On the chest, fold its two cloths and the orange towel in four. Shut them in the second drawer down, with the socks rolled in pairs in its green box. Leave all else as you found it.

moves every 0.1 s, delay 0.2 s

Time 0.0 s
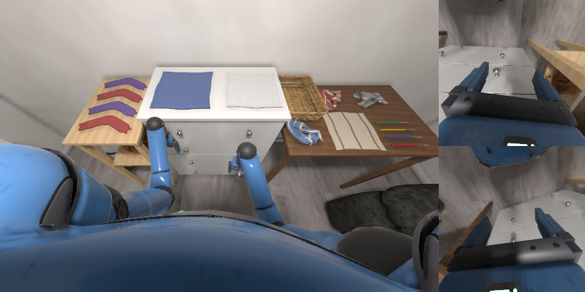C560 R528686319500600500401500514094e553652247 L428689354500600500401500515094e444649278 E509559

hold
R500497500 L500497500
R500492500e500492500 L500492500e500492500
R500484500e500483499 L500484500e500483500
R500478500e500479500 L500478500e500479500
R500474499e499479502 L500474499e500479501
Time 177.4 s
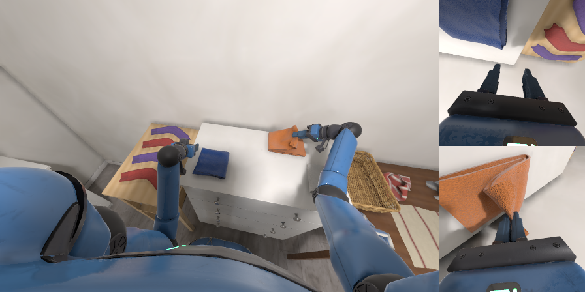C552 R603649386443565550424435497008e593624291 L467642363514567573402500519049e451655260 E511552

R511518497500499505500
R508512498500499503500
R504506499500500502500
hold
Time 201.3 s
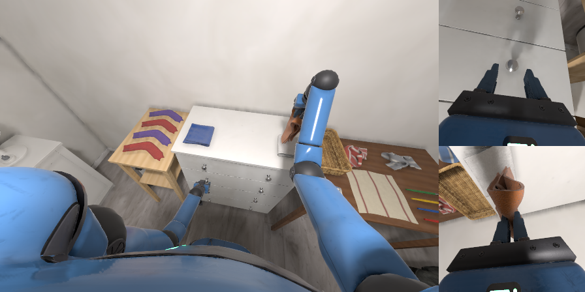C552 R596617391512592537404500529013e574612308 L475747361512577563402500519056e452655261 E511552

L500501502
L501503503
L501504503
L501504503
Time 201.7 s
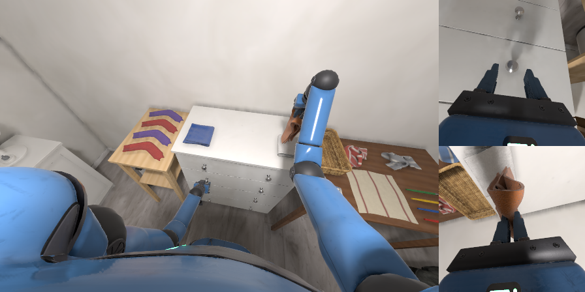C552 R596617391512592537404500529013e574612308 L475748361512577563402500519056e453654262 E511552

L501504503
L501504503
L501503504
L501503504
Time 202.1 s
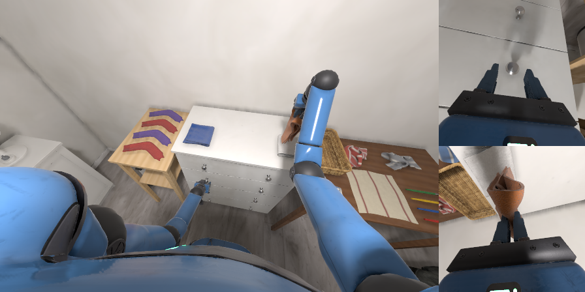C552 R596617391512592537404500529013e574612308 L476750363512577563402500519056e454654265 E511552

L501504503
L501504503
L501504503
L501504503
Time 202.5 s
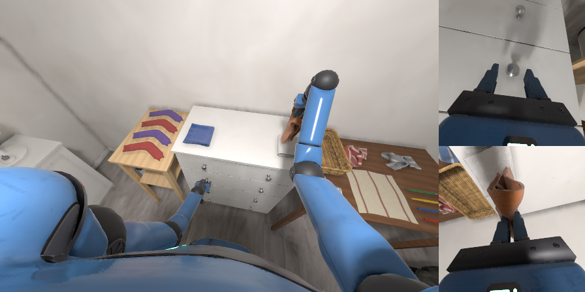C552 R596617391512592537404500529013e574612308 L476751364512577563402500519056e454654268 E511552

L501503504
L501504503
L500504503
L501504504
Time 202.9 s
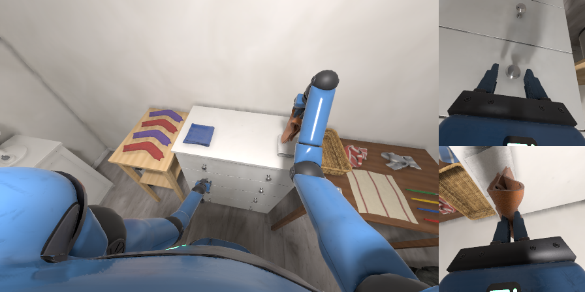C552 R596617391512592537404500529013e574612308 L477753366512577563402500519056e455653273 E511552

L501504503
L501504503
L501504503
hold
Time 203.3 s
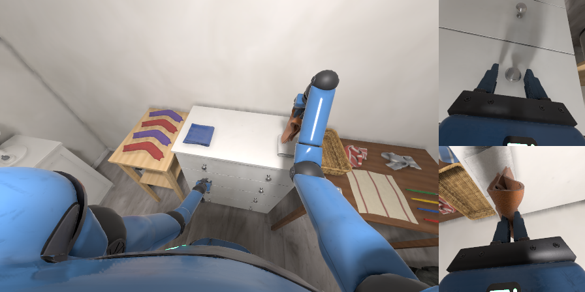C552 R596617391512592537404500529013e574612308 L477755368512577563402500519056e457651278 E511552

hold
hold
hold
hold
L500500500500500500475
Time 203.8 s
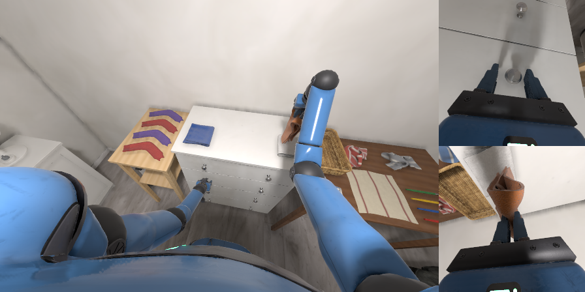C552 R596617391512592537404500529013e574612308 L477756368512577563402500519056e457651280 E511552

hold
hold
hold
hold
L502499499500500500494
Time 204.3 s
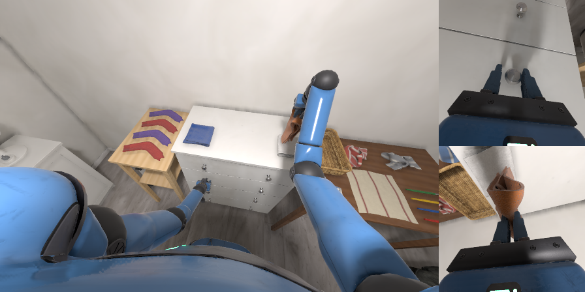C552 R596617391512592537404500529013e575612308 L477756368512577563402500519034e457651280 E511552

hold
L503499499500500500490
L503499499500500500490
L503499499500500500490
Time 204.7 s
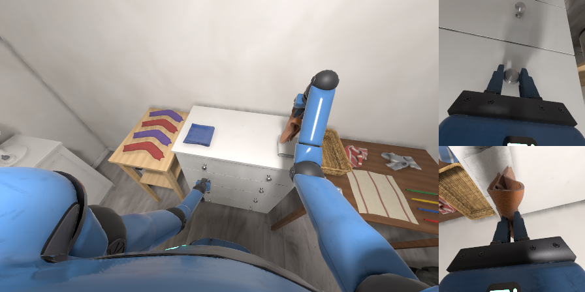C552 R596617391512592537404500529013e575612308 L477756368512577563402500519034e457651280 E511552

hold
hold
hold
hold
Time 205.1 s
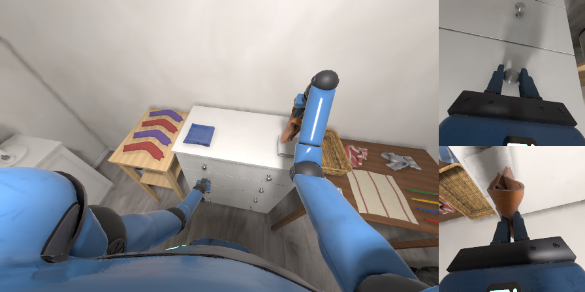C552 R596617391512592537404500529013e575612308 L477756368512577563402500519034e458651280 E511552

L503499498
L503499495
L502499493
L502499491
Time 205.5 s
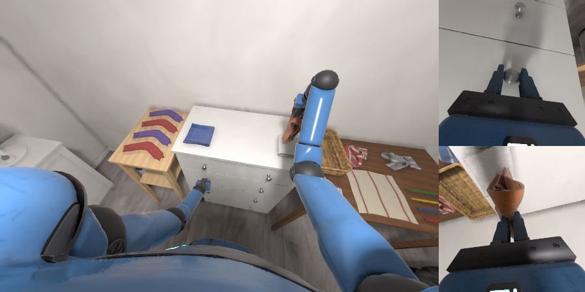C552 R596617391512592537404500529013e575612308 L477756368512577563402500518034e458651279 E511552

L502499490
L502499488
L501499487
L501499487
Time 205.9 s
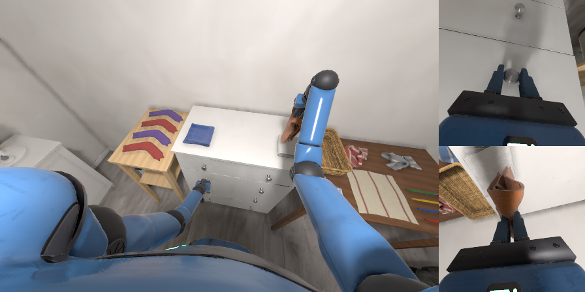C552 R596618390512592537404500529013e575612307 L476756366512577563402500518034e457652276 E511552

L502499488
L502499490
L502499491
L502499493
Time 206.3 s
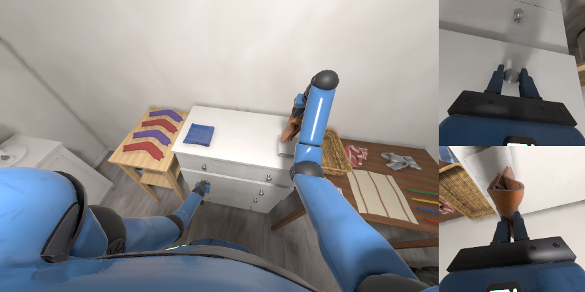C552 R596617391512592537404500529013e575612307 L476756363512577563402500518034e456653273 E511552

L502499493
L502499492
L502499492
L502499492
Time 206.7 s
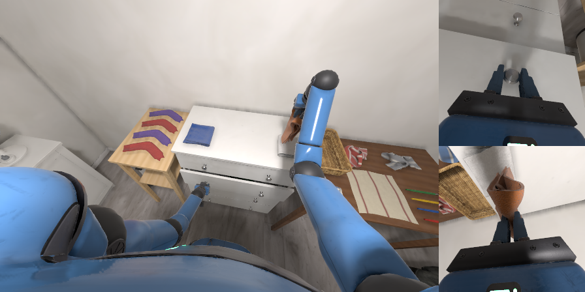C552 R596618391512592537404500529013e575612307 L475756361512577563402500518034e455653269 E511552

L502499492
L502499492
L502499492
L502499492
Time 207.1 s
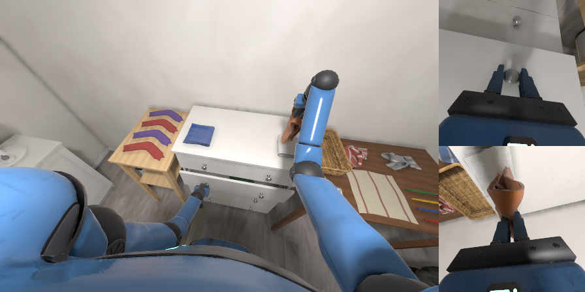C552 R596617391512592537404500529013e575612307 L475756358512577563402500518034e454654267 E511552

L502499492
L502499492
L502499492
L502499492
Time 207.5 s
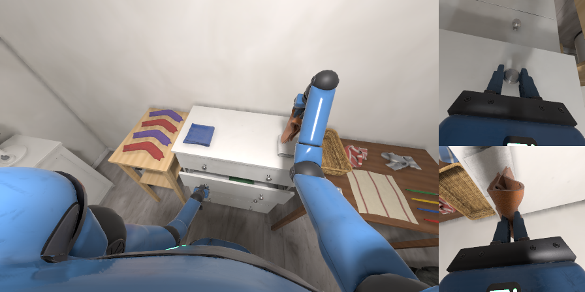C552 R596618391512592537404500529013e575612307 L474756356512577563402500518034e454654264 E511552

L502499492
L502499492
L502499493
L502499493
